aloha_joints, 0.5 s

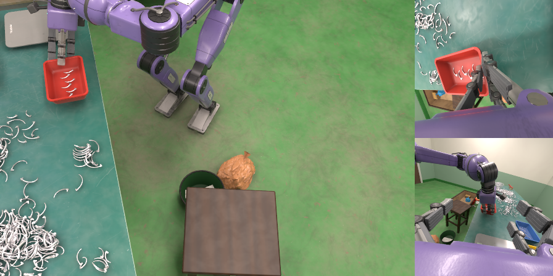R joints 8 31 78 141 -47 77 -36, 336 -295 996, 64 77 -7, 77 -64 2, 128. L joints 128 33 -77 108 68 -96 -126, 561 -135 828, 42 4 -91, -66 -67 -34, 6. Torso joints 243. Camera 1123 620 1771, -49 -21 -85, -48 87 6
[2.228, 0.579, -1.343, 1.883, 1.195, -1.683, -2.199, 0.04, 0.144, 0.538, 1.354, 2.454, -0.823, 1.336, -0.632, 1.00, 0.243]

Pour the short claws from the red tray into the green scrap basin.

[2.265, 0.586, -1.310, 1.878, 1.240, -1.714, -2.214, 0.00, 0.144, 0.539, 1.354, 2.454, -0.823, 1.336, -0.632, 1.00, 0.243]
